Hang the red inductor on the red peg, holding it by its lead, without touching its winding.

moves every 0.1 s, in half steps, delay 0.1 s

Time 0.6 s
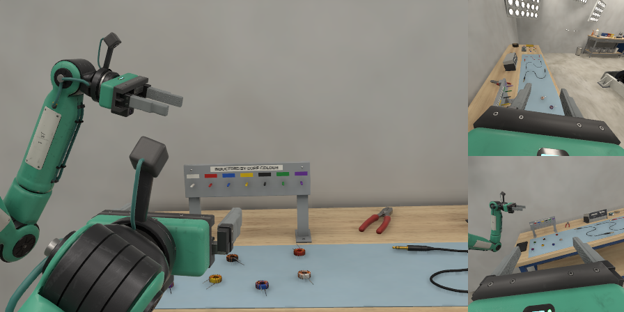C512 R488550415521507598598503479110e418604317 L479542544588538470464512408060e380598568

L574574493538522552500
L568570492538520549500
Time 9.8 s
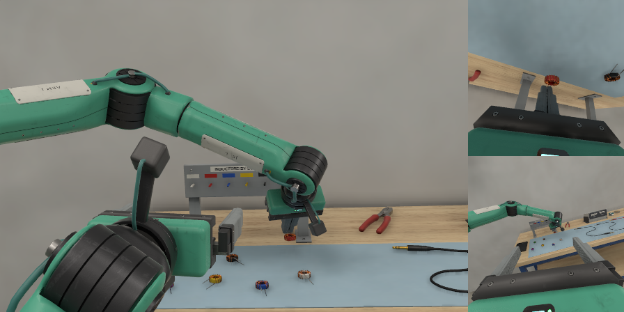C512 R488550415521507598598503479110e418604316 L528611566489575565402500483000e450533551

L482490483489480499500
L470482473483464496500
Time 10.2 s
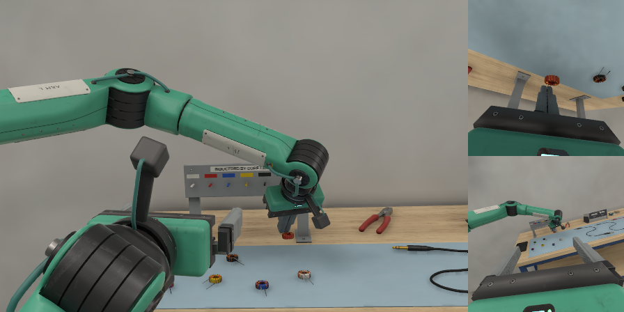C512 R488550415521507598598503479110e418604316 L524608562479581554407500464000e448532553

L444476456471438486500
L444478459473436484500
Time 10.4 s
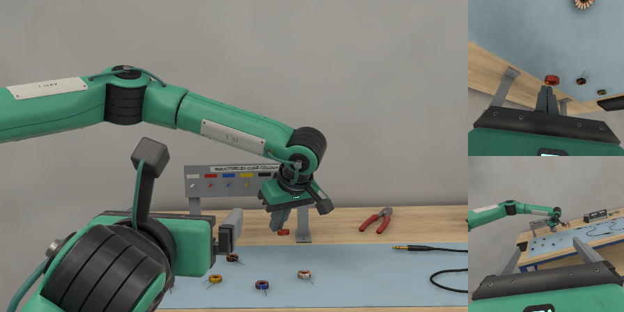C512 R488550415521507598598503479110e418603316 L520607559474586543414499449000e447531555

L446480460474436480500
L447482462476436476500
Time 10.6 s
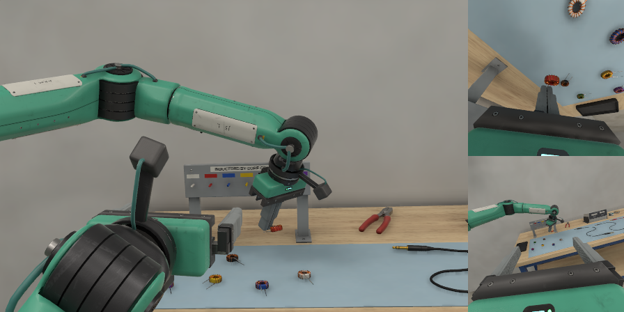C512 R488550415521507598598503479110e418603316 L513604553471593524432498427000e438530563

L448482463479436473500
L451482469482434473500
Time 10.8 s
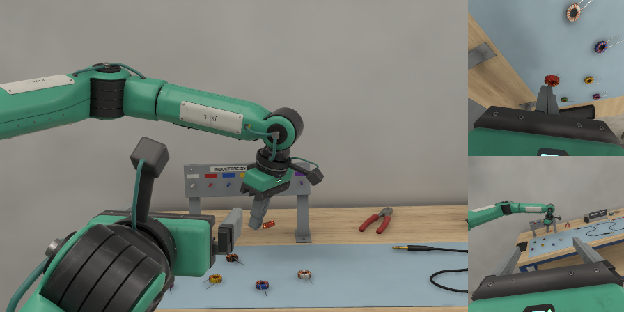C512 R488550415521507598598503479110e418603316 L509603550474596514446497416000e434530567

L453484472486436472500
L456486478489436470500
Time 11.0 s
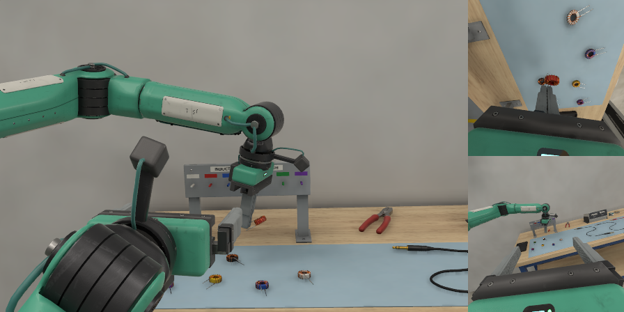C512 R488550415521507598598503479110e418603316 L504601547482598502467496406000e426531573

L460486482493436468500
L464486490498436467500
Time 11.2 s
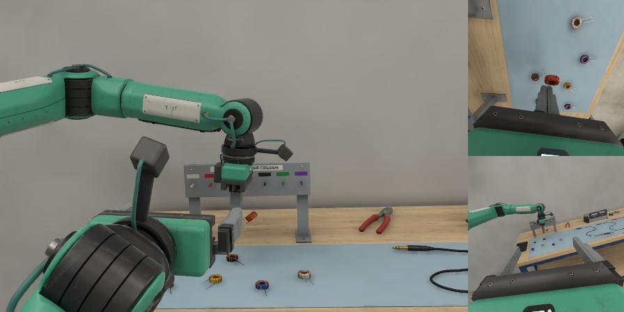C512 R488550415520507598598503479110e418603316 L498599544497600495495494400000e411532581

L466486495500436467500
L472488501503436468500
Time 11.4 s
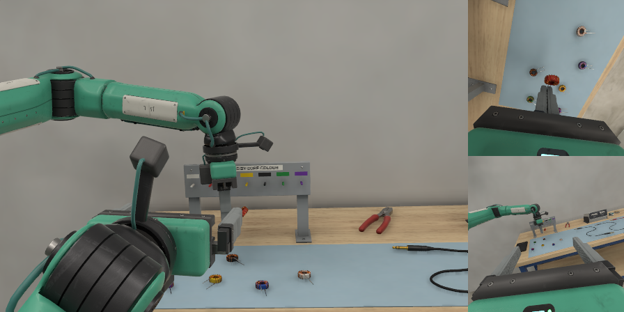C512 R488550415520507598598503479110e418603316 L495598544510599495518494402000e402534585

L475490509507436469500
L478492517510438472500
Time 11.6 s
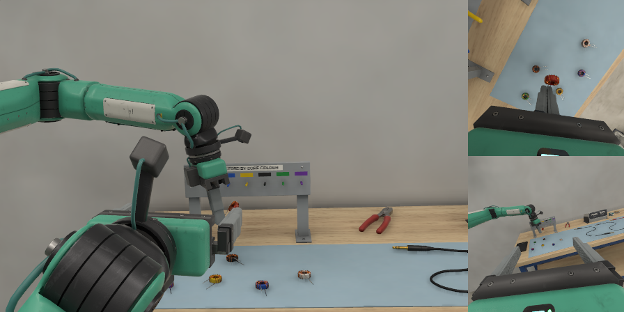C512 R488550415521507598598503479110e418603316 L492597544522598501540492409000e396535587

L480492526514436474500
L484494533518436476500
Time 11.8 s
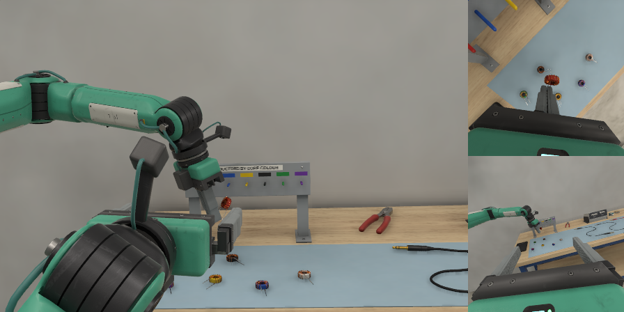C512 R488550415521507598598503479110e418603316 L490596547530595511559491420000e393535587

L487494539521436476500
L489494548524436479500
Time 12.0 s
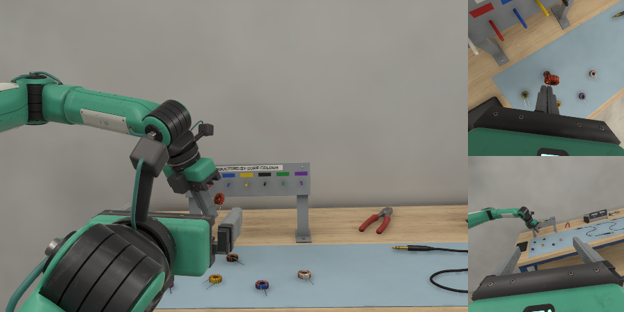C512 R488550415521507598598503479110e418603316 L489596549534592522572490431000e392536587

L490496555524436481500
Re503500500 L493498555525442486500e539492489
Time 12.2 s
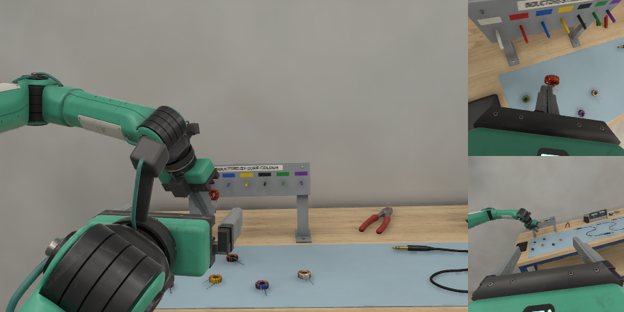C512 R488550415521507598598503479110e418603316 L488596555534586538585489449000e394536587

L494498551523450490500
L496494538516464494500
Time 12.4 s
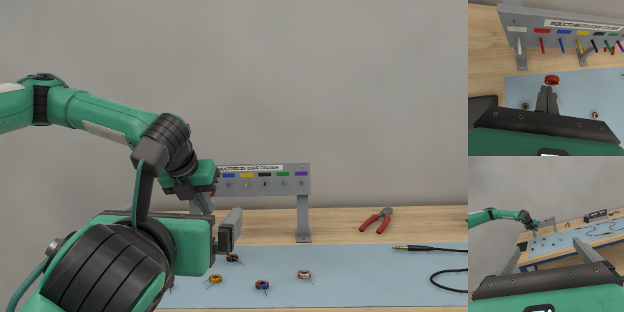C512 R488550415521507598598503479110e418603316 L487596562527579555595487472000e399535586

L496498525510478496500
L497496511507490499500
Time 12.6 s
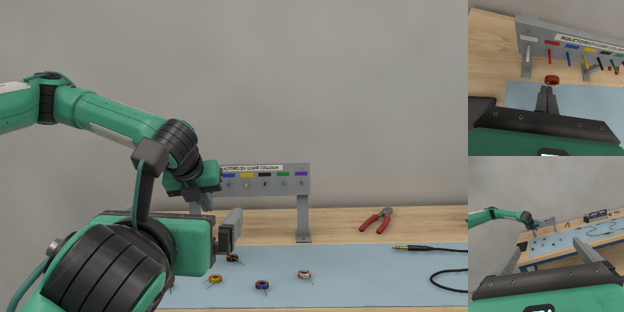C512 R488550415521507598598503479110e418603316 L487596566522576562598487482000e401535585

L497496503503496500500
hold
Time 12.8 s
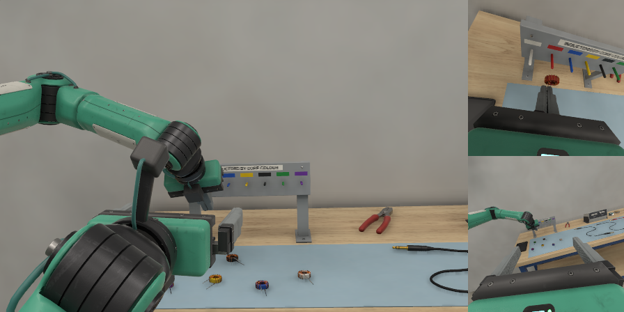C512 R488550415521507598598503479110e418603316 L487596567520574564598487485000e401535585

L497498497
hold
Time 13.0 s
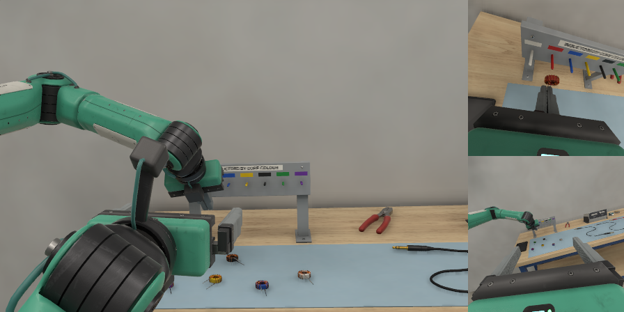C512 R488550415521507598598503479110e418603316 L487596567520574564598487485000e401535585

L499500501500498500500
L501500507499494501500
L502500511499494501500
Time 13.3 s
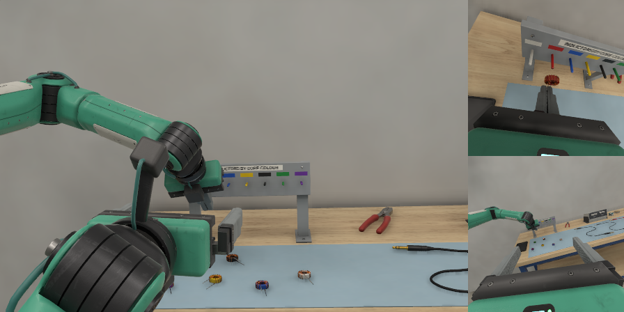C512 R488550415521507598598503479110e418603316 L487596567519575564598487486000e402535585

L502500514499494501500
L501502516
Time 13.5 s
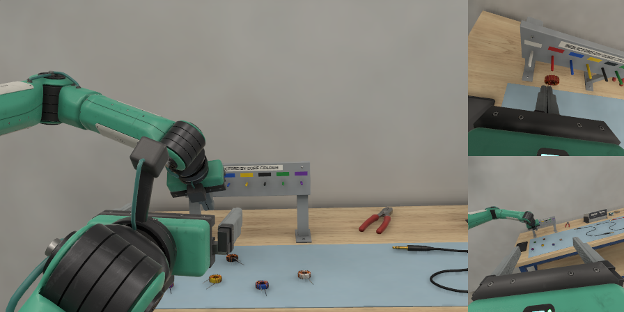C512 R488550415521507598598503479110e418603316 L487596569517575564598487488000e402535585

L499500517500498500500
L499500520
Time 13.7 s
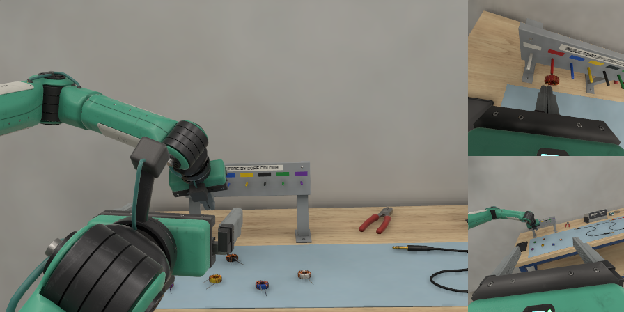C512 R488550415521507598598503479110e418603316 L487597571516575564599488490000e402535585

L499500520
L500502518
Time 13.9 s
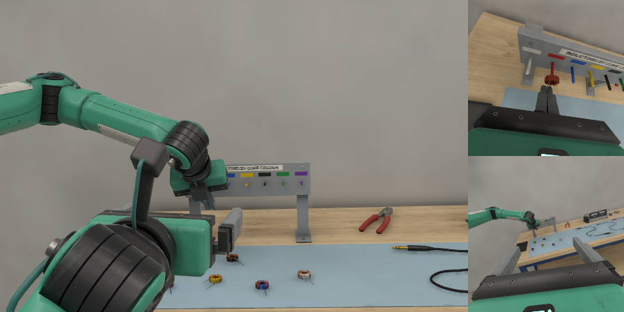C512 R488550415521507598598503479110e418603316 L487597573515575564599488490000e401535585

L499502517
L498502513
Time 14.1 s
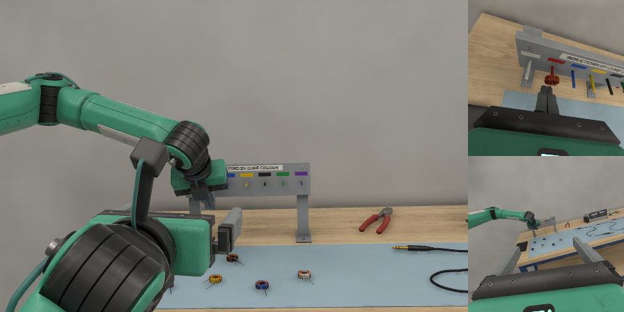C512 R488550415521507598598503479110e418603316 L488598575516575564599488490000e400536585

L498502510
hold
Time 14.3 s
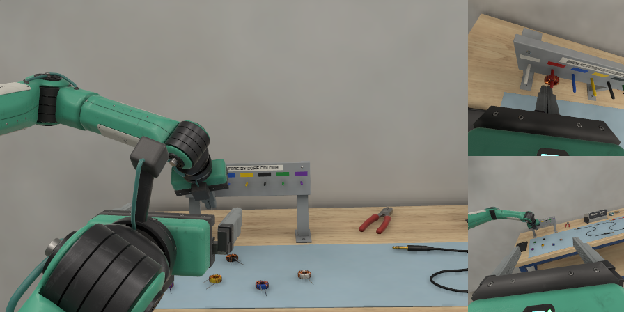C512 R488550415521507598598503479110e418603316 L488598577516575564599488490000e400536586

hold
hold
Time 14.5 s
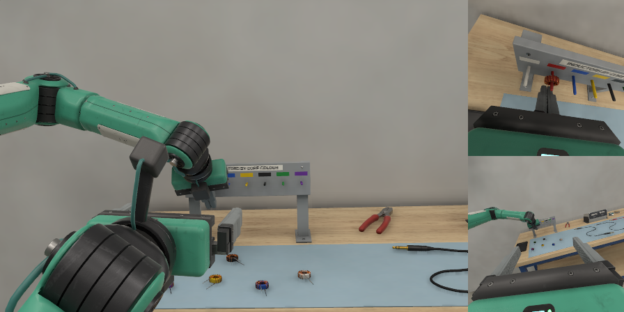C512 R488550415521507598598503479110e418603316 L488598577516575564599488490000e399536586

L499500499500500500516
hold
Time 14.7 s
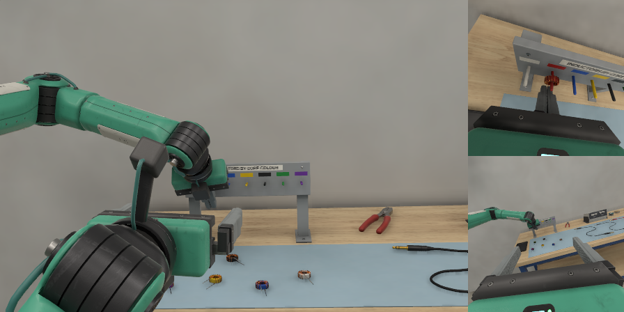C512 R488550415521507598598503479110e418603316 L488598577516575564599488490002e399536586

hold
hold
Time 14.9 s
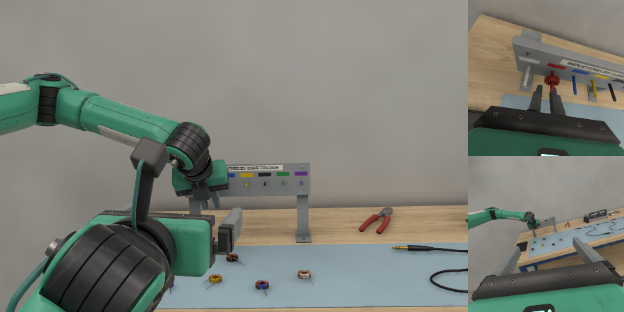C512 R488550415521507598598503479110e418603316 L488598577516575564599488490016e399536586

L496494496
L495490491
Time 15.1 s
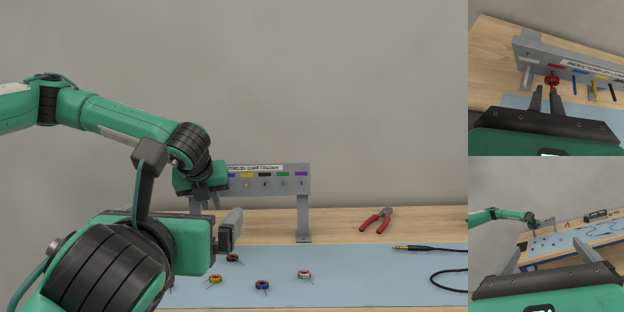C512 R488550415521507598598503479110e418603316 L488598577516575564599488490016e399536586

L494480484500500500504
L493468474
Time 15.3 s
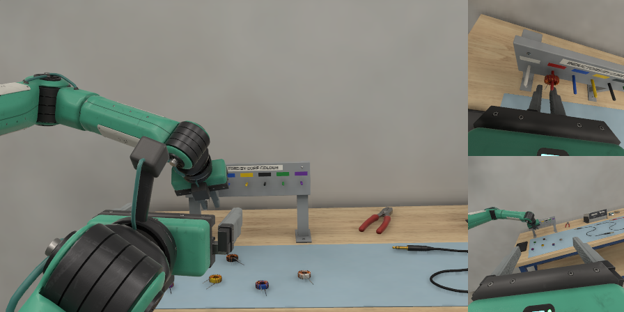C512 R488550415521507598598503479110e418603316 L488598577516575564599488490016e399536586

L489456464500500500532
L487448455
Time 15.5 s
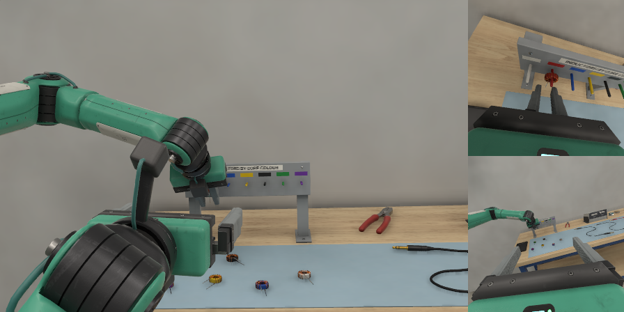C512 R488550415521507598598503479110e418603316 L487595574516575564599488490020e400535586

L486446454
L487446455
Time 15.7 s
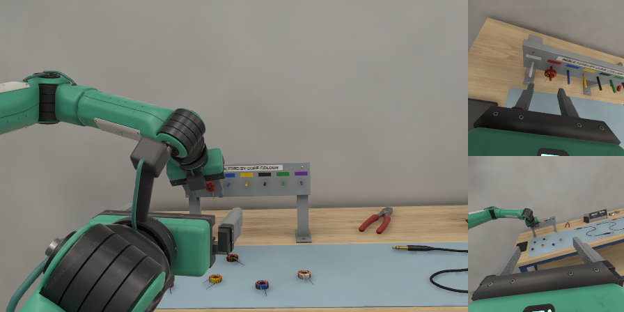C512 R488550415521507598598503479110e418603316 L486590570516575564599488490050e400535585

L489454461
L492466473e516488494
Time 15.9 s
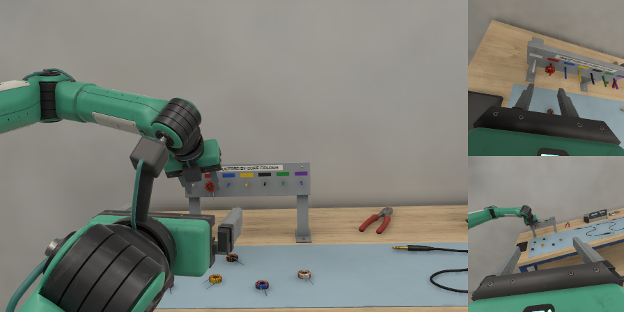C512 R488550415521507598598503479110e418603316 L485584565516575564599488490050e401534585

L494482484e512490495
L496490493e504492499
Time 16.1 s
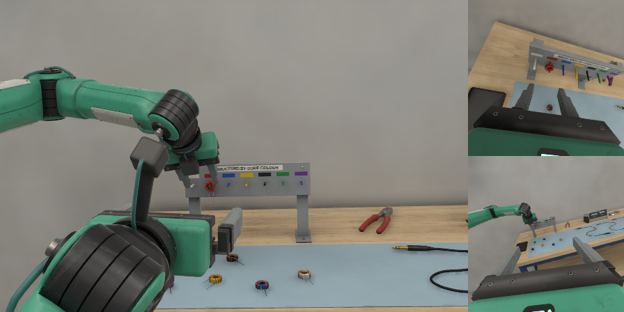C512 R488550415521507598598503479110e418603316 L484580562516575564599488490050e403532584

hold
hold
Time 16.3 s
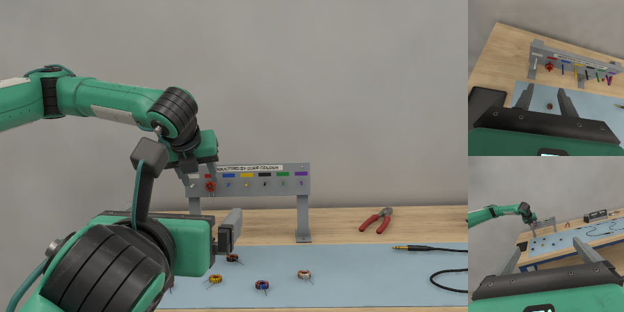C512 R488550415521507598598503479110e418603316 L484580561516575564599488490050e403532584

hold
hold
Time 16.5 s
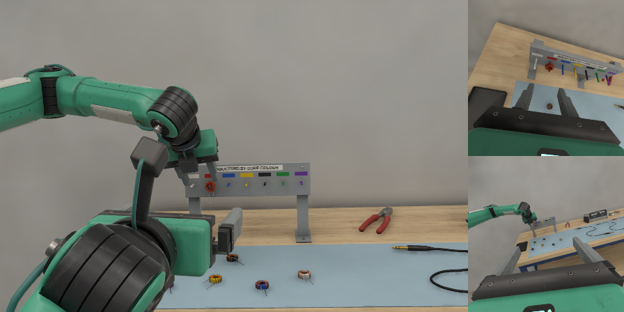C512 R488550415521507598598503479110e418603316 L484580561516575564599488490050e403532584

hold
hold
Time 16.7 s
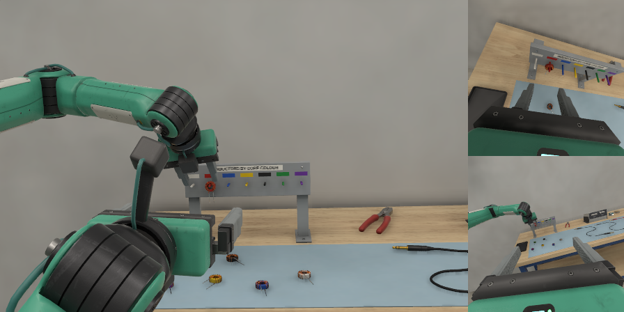C512 R488550415521507598598503479110e418603316 L484580561516575564599488490050e403532584

hold
hold
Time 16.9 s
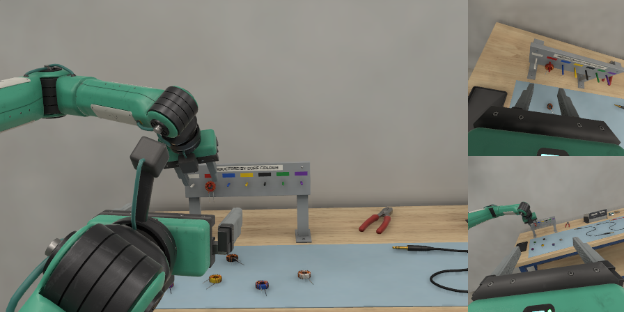C512 R488550415521507598598503479110e418603316 L484580561516575564599488490050e403532584

hold
hold
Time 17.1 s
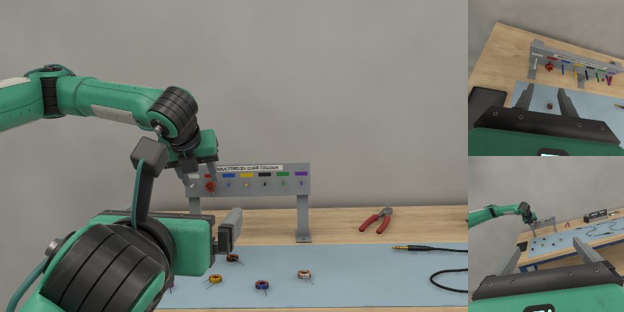C512 R488550415521507598598503479110e418603316 L484580561516575564599488490050e403532584

done
